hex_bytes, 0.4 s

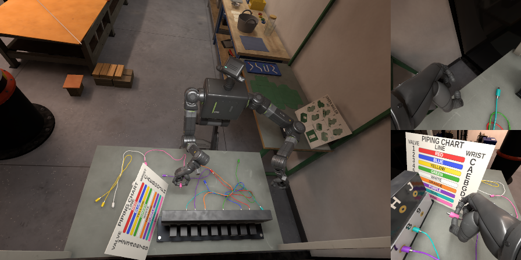R 73 1064 328, 3 84 -55, -100 7 6, 2, tips 19 34 106, 20 56 108, 7 45 62, -10 43 56, -22 42 51. L 706 1093 353, -18 94 -30, -97 -12 21, 14, tips 17 -27 106, 17 -68 108, 6 -43 74, -10 -40 66, -22 -39 60. Base. Camera 2057, 12 81 57, 99 -15 0

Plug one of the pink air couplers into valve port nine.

8A1886BC19945C287BFFF800800800800800800800800800800800800800800800800800800800800800DA9800800800800800800800800800800800800800800800800800800
